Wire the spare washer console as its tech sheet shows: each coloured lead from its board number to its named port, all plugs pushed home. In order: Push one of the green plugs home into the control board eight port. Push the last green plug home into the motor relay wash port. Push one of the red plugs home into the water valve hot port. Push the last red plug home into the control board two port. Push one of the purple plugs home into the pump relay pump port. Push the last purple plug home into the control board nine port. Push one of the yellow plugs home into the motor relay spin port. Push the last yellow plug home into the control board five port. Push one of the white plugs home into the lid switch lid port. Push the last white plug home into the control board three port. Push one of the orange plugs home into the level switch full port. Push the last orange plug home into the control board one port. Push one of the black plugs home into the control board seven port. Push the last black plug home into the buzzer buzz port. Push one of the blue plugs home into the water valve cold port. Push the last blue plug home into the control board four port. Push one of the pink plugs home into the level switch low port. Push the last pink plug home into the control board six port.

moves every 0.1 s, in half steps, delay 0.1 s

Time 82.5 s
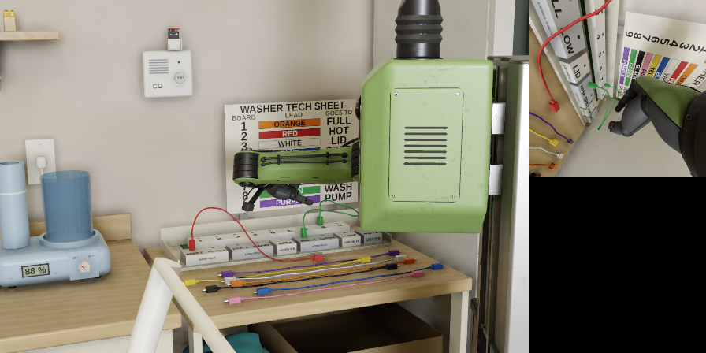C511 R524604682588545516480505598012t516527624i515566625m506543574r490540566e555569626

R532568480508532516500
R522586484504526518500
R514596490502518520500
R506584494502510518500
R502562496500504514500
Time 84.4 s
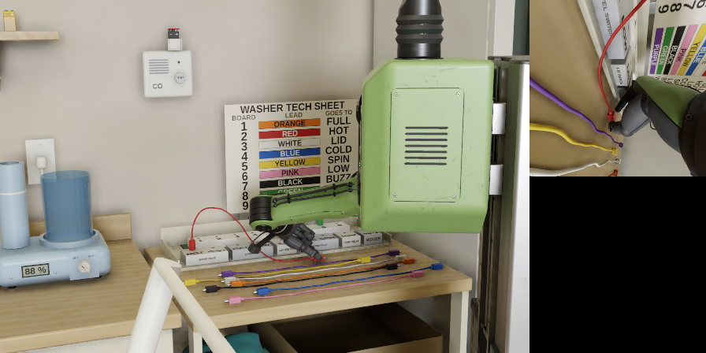C511 R527635680576564509488500599012t516527624i515566625m506543574r490540566e556581618

hold
hold
R500500500
Rt499503500i500495500
Rt500504500
Ri501494500
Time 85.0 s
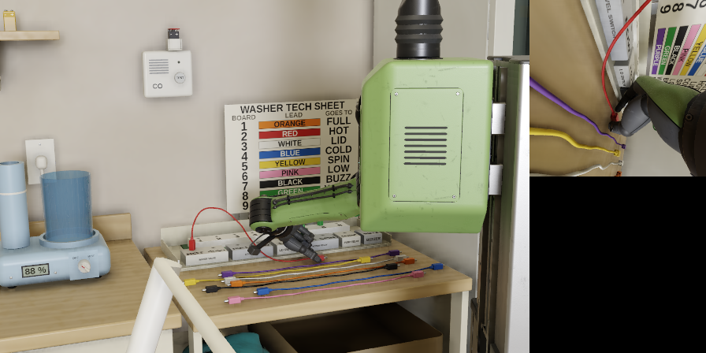C511 R527636680576565509488500599010t515529624i515564626m506543574r490540566e556581618

Rt500503500i501494500
Rt500503500i501494500
Ri501494500
Rt500499500i500497499
Rt500504499i501494498
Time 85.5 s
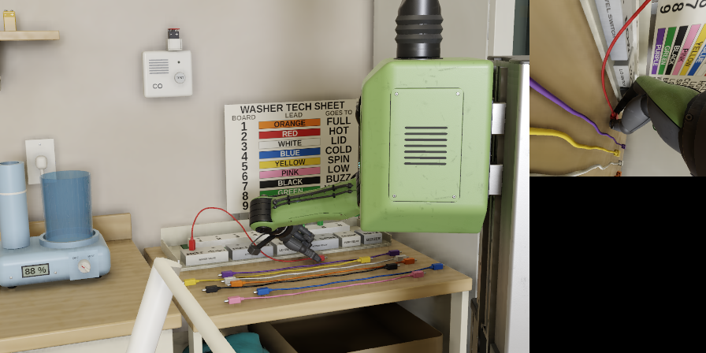C511 R527636680576565509488500599003t515532624i516558626m506543574r490540566e556581618

Rt500509497i501491496m500500497r500500497
Rt501509498i501493498
Rt501505499i501497499m500500497r500500497
Rm500500497r500500497
Ri501496499m500500497
